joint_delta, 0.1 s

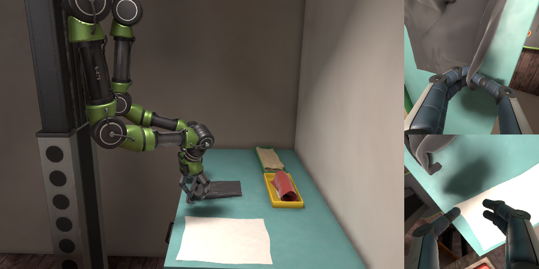R joints -32 -2 86 22 -101 53, 368 -21 892, 19 -7 -98, 92 -33 21, 40, tips 0 -29 145, 12 28 146, -12 28 147. L joints 11 -15 88 -3 -90 -10, 349 269 831, 37 0 -93, -93 0 -37, 0, tips 0 7 143, 12 -7 146, -12 -7 147. Torso joints 833. Base. Camera 460 -1223 1491, -6 96 -28, 100 6 -1

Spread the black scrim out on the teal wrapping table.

R500500500500500500499t500500500i500501500m500500500 L500500500500500500542t500524502i500478500m500476500 B500500500
